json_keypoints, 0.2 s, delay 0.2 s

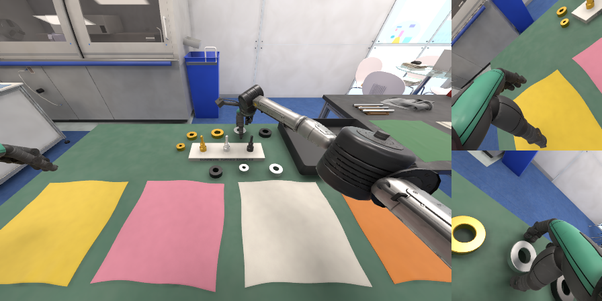R 768 -67 15, 0 -1 -100, 100 -1 0, 75, tips 15 2 124, 24 92 126, 7 92 125, -10 40 66, -22 39 60. L 360 393 150, 0 0 -100, -100 0 0, 96, tips 15 12 123, 21 -106 124, 4 -106 125, -13 -107 122, -28 -104 102. Base. Head 0 28. Camera 190 0 396, 75 0 -66, 0 -100 0
{"right": {"points": [768.4, -66.4, 134.5, 720.8, -66.8, 14.6, 815.6, -67.3, 14.4], "thumb": [15.4, 2.0, 124.3], "index": [23.8, 91.9, 125.6], "middle": [6.7, 91.6, 125.0], "ring": [-9.8, 40.2, 66.0], "little": [-21.6, 39.3, 60.0]}, "left": {"points": [360.5, 393.3, 269.5, 302.4, 393.2, 149.6, 418.4, 393.2, 149.5], "thumb": [15.1, 12.0, 123.1], "index": [21.1, -105.7, 124.2], "middle": [4.0, -106.2, 125.3], "ring": [-12.5, -106.9, 121.5], "little": [-28.1, -104.4, 102.2]}, "base": [0.0, 0.0, 0.000], "head": [-0.001, 0.490]}

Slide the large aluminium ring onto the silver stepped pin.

{"right": {"points": [767.7, -66.3, 136.0, 720.9, -66.7, 16.1, 813.9, -67.2, 15.9], "thumb": [15.3, 5.0, 124.3], "index": [23.8, 89.3, 125.6], "middle": [6.7, 88.6, 125.0], "ring": [-9.8, 40.3, 65.8], "little": [-21.4, 39.3, 60.0]}, "left": {"points": [360.4, 393.1, 269.6, 302.4, 393.1, 149.6, 418.4, 393.1, 149.5]}, "base": [0.1, 0.2, 0.000]}
